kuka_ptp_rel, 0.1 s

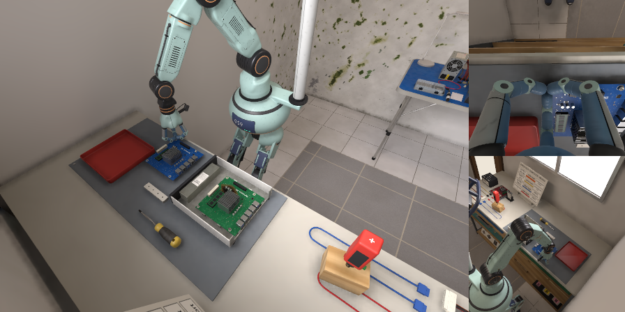R joints 16 23 118 4 31 -79, 389 -117 25, 0 0 -100, 51 86 0, 3, tips 0 -9 132, 8 4 132, -8 5 132. Torso joints 261. Base. Camera 823 570 703, -54 -44 -72, -61 79 -3

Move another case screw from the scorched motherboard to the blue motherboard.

GRIP(0.4)
